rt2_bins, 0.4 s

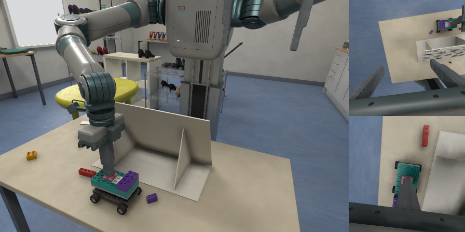R 678 -52 840, -1 0 -100, -100 0 1, 0. L 551 287 1215, 0 0 -100, 0 -100 0, 128. Base. Camera 1050 301 1249, -84 -34 -42, -39 92 3

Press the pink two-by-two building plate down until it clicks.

0 128 128 126 128 128 128 255 128 128 128 128 128 128 0 128 128 128
